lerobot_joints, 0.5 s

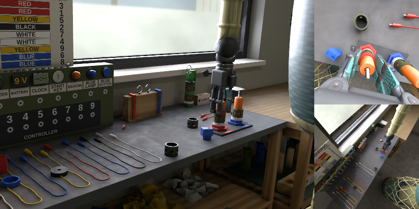R joints 126 19 -14 122 8 -2 -20, 533 -424 93, 0 0 -100, -21 -98 0, 41. Torso joints 844. Base. Camera 5 784 423, 54 -80 -24, -82 -57 5
{"j1.pos": 126.3, "j2.pos": 19.3, "j3.pos": -13.8, "j4.pos": 122.0, "j5.pos": 8.0, "j6.pos": -1.8, "j7.pos": -19.6, "grip.pos": 36, "t1.pos": 844.4, "forward.pos": 0.0, "left.pos": 0.0, "turn_left.pos": 0.0}

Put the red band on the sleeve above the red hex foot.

{"j1.pos": 126.2, "j2.pos": 19.0, "j3.pos": -14.0, "j4.pos": 122.0, "j5.pos": 8.1, "j6.pos": -1.7, "j7.pos": -19.5, "grip.pos": 71, "t1.pos": 844.4, "forward.pos": 0.1, "left.pos": 0.0, "turn_left.pos": 0.0}
